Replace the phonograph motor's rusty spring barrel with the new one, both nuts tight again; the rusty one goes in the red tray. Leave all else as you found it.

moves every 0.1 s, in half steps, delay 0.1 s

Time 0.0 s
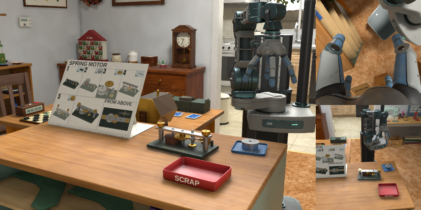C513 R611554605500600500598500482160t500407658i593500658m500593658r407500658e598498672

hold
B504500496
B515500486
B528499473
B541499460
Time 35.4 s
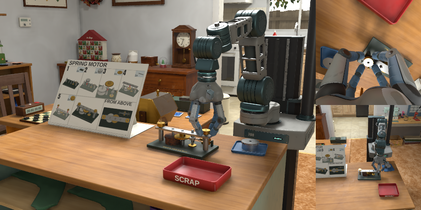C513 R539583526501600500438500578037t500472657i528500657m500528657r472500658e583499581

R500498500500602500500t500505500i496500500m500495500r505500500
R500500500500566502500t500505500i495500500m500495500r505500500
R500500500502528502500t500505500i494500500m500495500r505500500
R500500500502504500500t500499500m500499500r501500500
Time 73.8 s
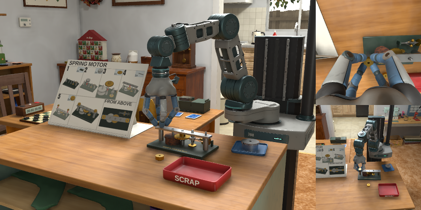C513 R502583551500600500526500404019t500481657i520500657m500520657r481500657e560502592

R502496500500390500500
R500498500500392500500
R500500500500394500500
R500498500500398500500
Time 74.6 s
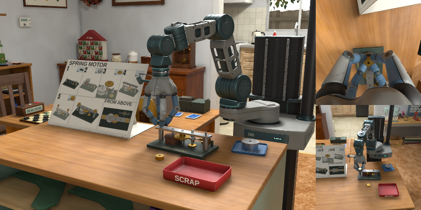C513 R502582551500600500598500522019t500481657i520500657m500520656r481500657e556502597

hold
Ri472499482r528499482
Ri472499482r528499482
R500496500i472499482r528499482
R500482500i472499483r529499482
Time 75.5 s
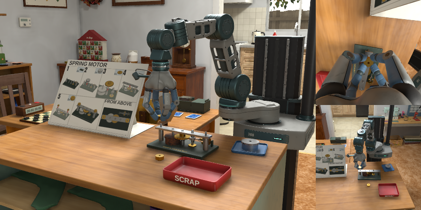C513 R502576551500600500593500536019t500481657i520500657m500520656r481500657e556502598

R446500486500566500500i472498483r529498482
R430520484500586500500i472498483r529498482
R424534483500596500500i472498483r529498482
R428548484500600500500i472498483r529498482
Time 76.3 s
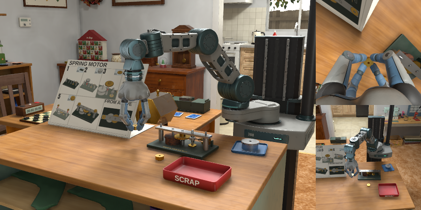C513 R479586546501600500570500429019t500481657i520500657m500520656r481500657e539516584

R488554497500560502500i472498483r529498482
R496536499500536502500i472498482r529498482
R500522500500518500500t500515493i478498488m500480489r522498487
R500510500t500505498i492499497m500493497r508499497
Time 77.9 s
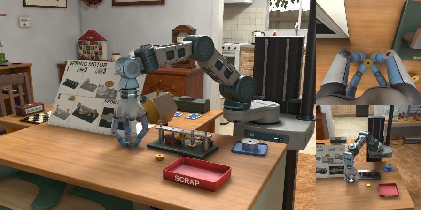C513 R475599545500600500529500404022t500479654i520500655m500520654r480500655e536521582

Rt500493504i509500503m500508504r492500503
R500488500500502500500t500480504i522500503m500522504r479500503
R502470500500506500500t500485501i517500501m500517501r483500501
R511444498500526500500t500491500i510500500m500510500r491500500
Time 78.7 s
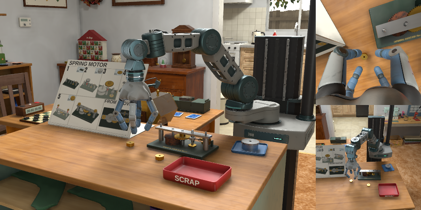C513 R482583544500600500484500401057t500462658i538500658m500538658r462500658e542515582

R606452485500596498500
R610466486500596498500
R610478486500594498500
R601488488500584498500e587476497
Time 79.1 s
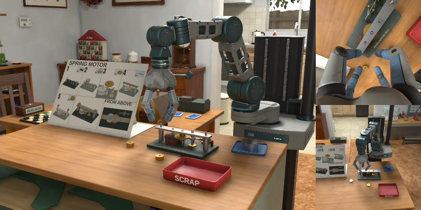C513 R504573541499600499424499435056t500462657i538500658m500538658r462500658e561504583

R585498488500570498500
R559508491500552498500
R530518496500532498500
R510518500500516498500
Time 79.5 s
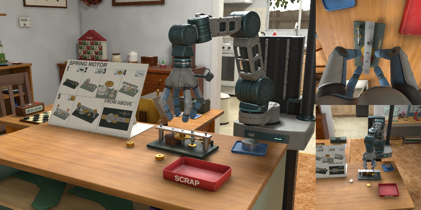C513 R520574539499600500403499475056t500462657i538500658m500538657r462500658e577500583

R502512498
hold
R500500500
hold
hold
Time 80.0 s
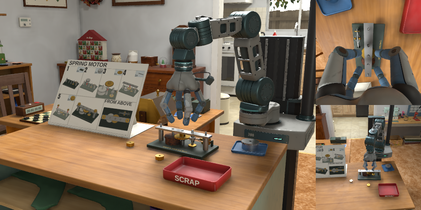C513 R521576538500600500402500480056t500462657i538500658m500538657r462500658e577500582

R500500500
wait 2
R500518500
R500536500500502500500
R500544500
R500538500t500505500i495500500m500495500r506500500
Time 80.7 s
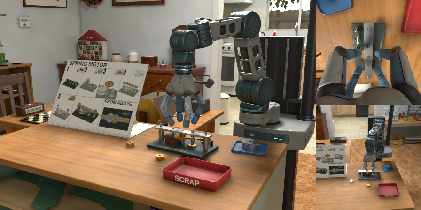C513 R521579539500600500402500480056t500462657i538500658m500538657r462500658e577501582

R500526500
R500512500t500505500i494500500m500495500r506500500
Rt500505500i494500500m500495500r506500500
Rt500505500i495500500m500495500r506500500
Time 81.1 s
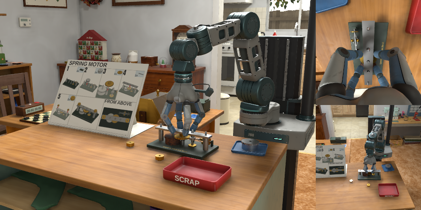C513 R521585538500600500402500480047t500467657i533500658m500533657r467500658e576501581

Rt500505500i499500500m500495500r506500500
Rt500504498i491500497m500493497r508500497
Rt500513494i477500490m500479490r522500490
Rt500521489i465500481m500467481r533500481
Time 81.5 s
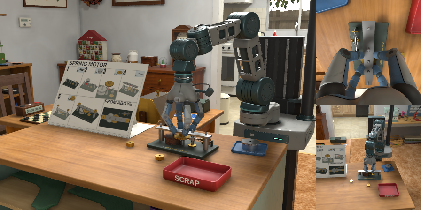C513 R521585539500600500402500480038t500472657i529500657m500529657r472500658e576501581

Rt500516492i473500486m500475487r527500485
Rt500516493i474500486m500475487
Rt500517492i473500485m500474486r528500485
Ri472500484m500472485r529500484
Rt500518491i471500483m500471484r530500483
Ri470500482r531500482
Rt500519490i469500481m500469482r532500481
Rt500520490i468500481
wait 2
R500502500
R500496500
R500486500
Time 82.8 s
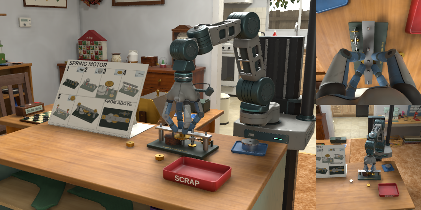C513 R521585539500600500402500480031t500475655i525500656m500525656r475500656e576501581

R500476500
R500470502
R500468502
R502470502
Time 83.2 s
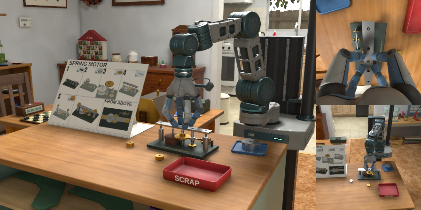C513 R521580539500600500402500480031t500475655i525500656m500525656r475500656e577501582

R509474512
R522482532
R539498554
R553514574
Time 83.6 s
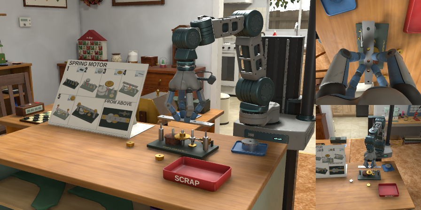C513 R524576543500600500402500480031t500475655i525500656m500525656r475500656e580499585

R558528581
R558542581
R550556571
R539566554
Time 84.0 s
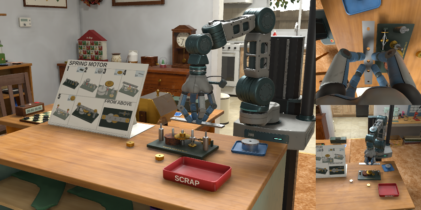C513 R535583560499600499402499480031t500475655i525500656m500525656r475500656e594497595

R525564536
R514556520
R506542508
R502526502
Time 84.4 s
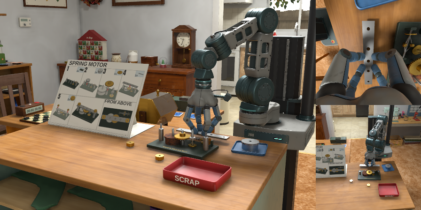C513 R540596566500600500402500480031t500475655i525500656m500525656r475500656e597497597

R500514500t500518491i471500483m500472484r529500483
Rt500507496i485500492m500486493r515500492
Rt500495501i503500500m500503500r497500500
Rt500490502i510500501m500510502r490500501
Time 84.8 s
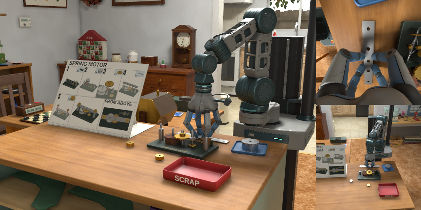C513 R540599566500600500402500480031t500475655i525500656m500525656r475500656e595497596

Rt500489503i512500502m500511502r488500502
R500502500
Rt500498500i503500501m500503501r496500501
Rr499500500
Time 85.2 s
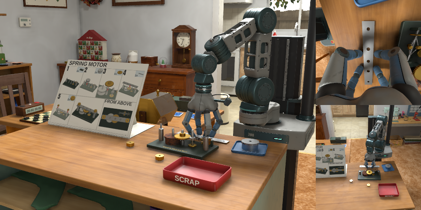C513 R540599566500600500402500480051t500465658i536500657m500535657r464500658e595497596

Rr501500500
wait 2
R500480500t500491500i509500500m500509500r491500500
R498454498r489500500
R489428483r492500500
R479414466
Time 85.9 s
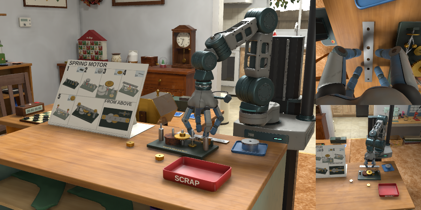C513 R540595566500600500402500480064t500458657i541500658m500541658r459500658e597497597

R466418443
R455430426
R448448414
R446464412
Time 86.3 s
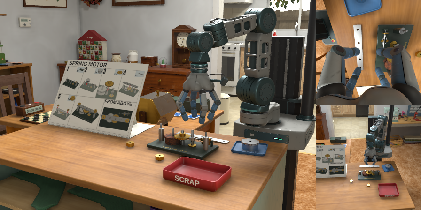C513 R534578556500600500402500480069t500456657i544500658m500544658r455500658e593497594

R454480422
R461496438
R476510462
R488518481
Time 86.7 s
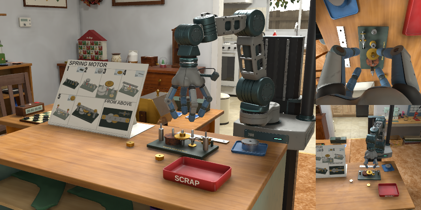C513 R524573540500600501402500480069t500456657i544500658m500544658r455500658e580499584

R497514493
hold
R498502500
hold
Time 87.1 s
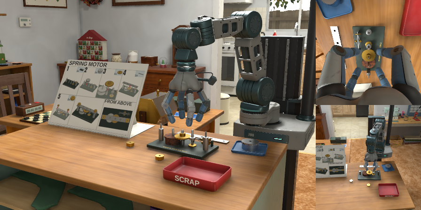C513 R523576537500600500402500480069t500456657i544500658m500544658r455500658e578500582

hold
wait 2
R500516500
R500534498
R500550498
